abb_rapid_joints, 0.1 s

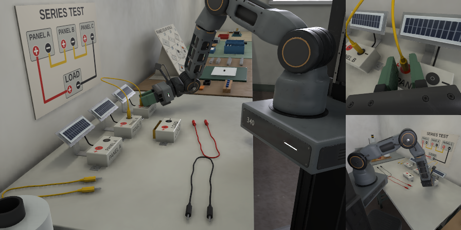R joints 69 60 99 107 65 21, 399 -426 63, 96 -6 -29, -6 -100 0, 23. Torso joints 527. Base. Camera 677 650 427, -32 -88 -36, -94 35 -1
MoveAbsJ [68.9,59.7,98.9,107.1,65.5,21.4], vmax, fine, tool0;
g_MoveTo 23.3;
Set_torso [526.6];
Set_base [0.0,0.0,0.0];

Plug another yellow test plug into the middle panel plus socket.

MoveAbsJ [72.0,57.9,101.8,104.6,66.8,20.5], vmax, fine, tool0;
